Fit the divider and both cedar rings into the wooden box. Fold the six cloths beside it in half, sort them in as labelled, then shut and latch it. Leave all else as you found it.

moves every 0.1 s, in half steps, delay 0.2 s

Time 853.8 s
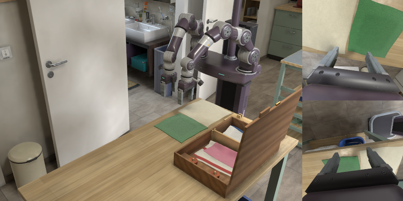C528 R532711656500600500570500571083e558610705 L555711633500600500430500429083e603613662

B504544500
B503535500
B502524500
B501513500
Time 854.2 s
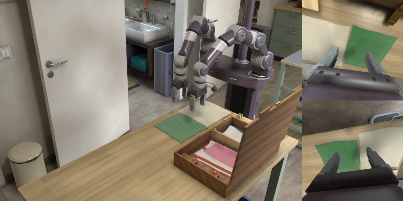C528 R544711641500600500570500571083e571610691 L568711618500600501430500429083e616613647

hold
hold
hold
hold
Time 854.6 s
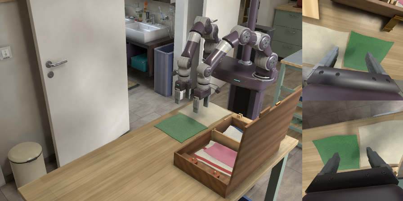C528 R546711640501600500570500571083e573610688 L570711616500600500430500429083e618613645

hold
hold
hold
hold
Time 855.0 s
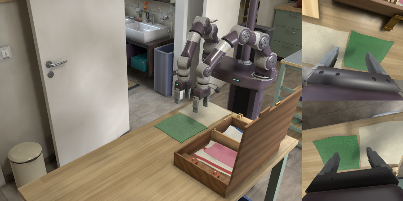C528 R546711639501600500570500571083e573610688 L570711616500600500430500429083e618613645

R484520490500502500500 L485520488500502500500
R470542477500504500500 L469544471500504500500
R462556470500506500500 L462556461500506500500
R460556471 L460556462
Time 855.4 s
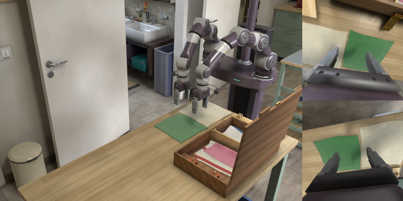C528 R543715637501600500571499570083e570615685 L567715613500600500429501430083e615618642

R461554472499504503500 L462554465498504501500
R465550475499506503500 L466550468498506501500
R471542479 L470542472
R476534483498504501500 L475536477499504503500
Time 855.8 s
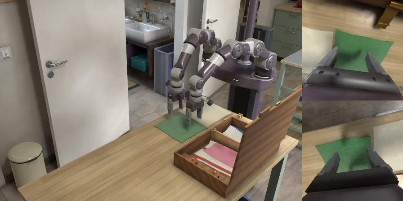C528 R535727631500600501574499567083e565629680 L558727605501600501426501432083e608633637

R478528484 L478530480
R485522488498502501500 L486522485498502501500
R493512495 L495512494
Le496496496
